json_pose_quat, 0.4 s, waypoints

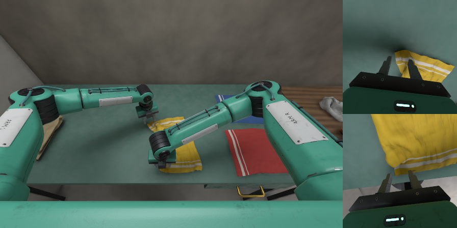R 360 38 860, 1 1 -100, 2 -100 -1, 47. L 620 129 859, 1 0 -100, 36 -93 0, 47. Base. Head 0 50. Camera 130 0 1504, 64 0 -77, 0 -100 0
{"right": {"position": [0.360, 0.038, 0.860], "rotation": [0.003, -1.000, -0.011, -0.004], "gripper": 0.047}, "left": {"position": [0.620, 0.129, 0.859], "rotation": [0.000, 0.983, 0.185, 0.003], "gripper": 0.047}, "base": [0.000, 0.000, 0.000], "head": [-0.001, 0.873]}

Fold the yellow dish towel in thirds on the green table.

{"right": {"position": [0.355, 0.042, 0.816], "rotation": [0.002, -1.000, 0.004, -0.005]}, "left": {"position": [0.624, 0.128, 0.814], "rotation": [0.001, 0.989, 0.148, 0.003]}, "head": [-0.001, 0.875]}
